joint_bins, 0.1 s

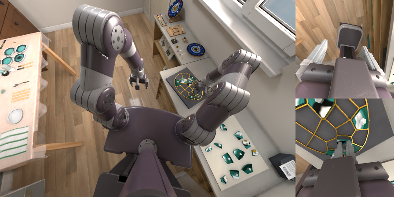R joints 23 45 30 85 0 21 -35, 428 -346 815, -1 0 -100, 20 -98 -1, 12. L joints -13 8 28 123 0 21 13, 326 126 964, 0 0 -100, 0 -100 0, 94. Torso joints 740. Base. Camera -3 8 1590, 36 6 -93, 17 -99 0

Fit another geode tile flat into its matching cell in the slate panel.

128 130 128 127 128 127 128 0 128 128 128 128 128 128 128 255 128 128 128 128
